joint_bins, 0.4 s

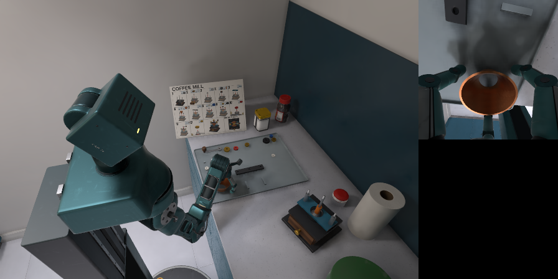R joints -45 15 117 16 -95 161, 341 306 27, 0 0 -100, -33 -95 1, 95, tips 0 -55 152, 48 28 152, -48 28 153. Torso joints 698. Base. Camera 169 -387 991, 13 72 -68, 98 -21 -4

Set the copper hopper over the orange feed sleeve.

128 128 128 128 128 128 135 128 132 128 126 127 128 131 127 128 128 128 128 128
